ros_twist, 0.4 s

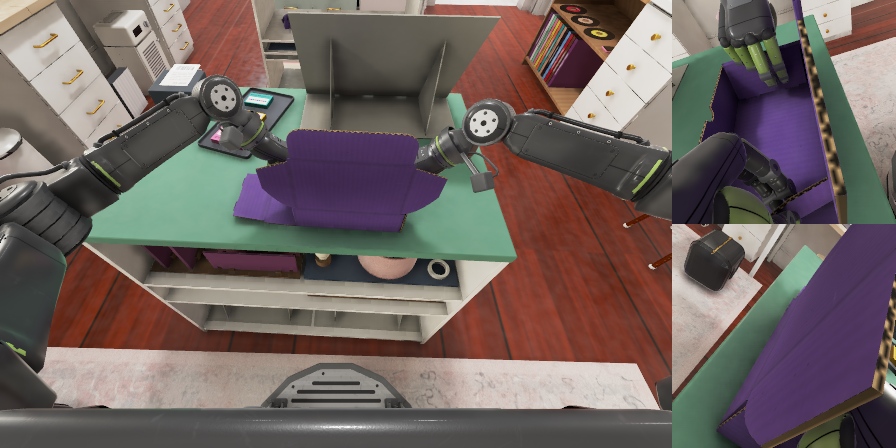R 467 -121 762, 0 4 -100, 8 100 4, 23, tips 15 26 124, 24 63 125, 6 64 125, -10 41 59, -21 40 54. L 478 92 767, -28 3 -96, -23 97 10, 0, tips 14 -40 124, 23 -52 125, 5 -51 124, -10 -43 55, -22 -42 50. Base. Head 0 55. Camera 93 0 1226, 57 0 -82, 0 -100 0

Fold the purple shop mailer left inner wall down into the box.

right_twist: {linear: {x: -0.001, y: -0.013, z: 0.008}, angular: {x: 0.05, y: 0.00, z: 0.00}}
right_gripper: {position: 0.003}
right_thumb: {thumb_x: 0.002, thumb_y: 0.013, thumb_z: -0.003}
right_index: {index_x: -0.003, index_y: -0.013, index_z: -0.001}
right_middle: {middle_x: 0.002, middle_y: -0.010, middle_z: -0.001}
right_ring: {ring_x: 0.000, ring_y: 0.000, ring_z: 0.000}
right_little: {little_x: 0.000, little_y: 0.000, little_z: 0.000}
left_twist: {linear: {x: 0.000, y: 0.000, z: 0.000}, angular: {x: 0.00, y: 0.00, z: 0.00}}
left_gripper: {position: 0.000}
left_thumb: {thumb_x: 0.000, thumb_y: 0.000, thumb_z: 0.000}
left_index: {index_x: 0.000, index_y: 0.000, index_z: 0.000}
left_middle: {middle_x: 0.000, middle_y: 0.000, middle_z: 0.000}
left_ring: {ring_x: 0.000, ring_y: 0.000, ring_z: 0.000}
left_little: {little_x: 0.000, little_y: 0.000, little_z: 0.000}
cmd_vel: {linear: {x: 0.000, y: 0.000}, angular: {z: 0.000}}
head: {pan: 0.00, tilt: 0.00}
